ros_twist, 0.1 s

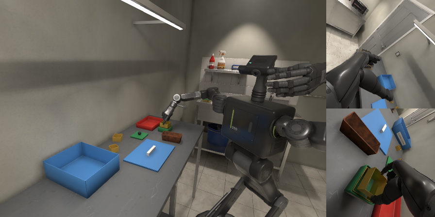R 200 -632 83, 19 -25 -95, 78 62 -1, 47, tips 15 4 125, 15 86 125, 6 45 62, -10 42 56, -22 42 51. L 284 221 579, 55 -82 -17, -81 -57 14, 96, tips 15 12 123, 21 -106 124, 4 -106 125, -13 -107 122, -28 -104 102. Base. Camera 785 535 618, -41 -86 -30, -91 42 4

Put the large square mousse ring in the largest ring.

right_twist: {linear: {x: 0.001, y: 0.000, z: -0.052}, angular: {x: 0.00, y: 0.00, z: 0.00}}
right_gripper: {position: 0.032}
right_thumb: {thumb_x: 0.000, thumb_y: 0.000, thumb_z: 0.000}
right_index: {index_x: 0.000, index_y: 0.000, index_z: 0.000}
right_middle: {middle_x: 0.000, middle_y: 0.000, middle_z: 0.000}
right_ring: {ring_x: 0.000, ring_y: 0.000, ring_z: 0.000}
right_little: {little_x: 0.000, little_y: 0.000, little_z: 0.000}
left_twist: {linear: {x: 0.000, y: 0.000, z: 0.000}, angular: {x: 0.00, y: 0.00, z: 0.00}}
left_gripper: {position: 0.096}
left_thumb: {thumb_x: 0.000, thumb_y: 0.000, thumb_z: 0.000}
left_index: {index_x: 0.000, index_y: 0.000, index_z: 0.000}
left_middle: {middle_x: 0.000, middle_y: 0.000, middle_z: 0.000}
left_ring: {ring_x: 0.000, ring_y: 0.000, ring_z: 0.000}
left_little: {little_x: 0.000, little_y: 0.000, little_z: 0.000}
cmd_vel: {linear: {x: 0.000, y: 0.000}, angular: {z: 0.00}}
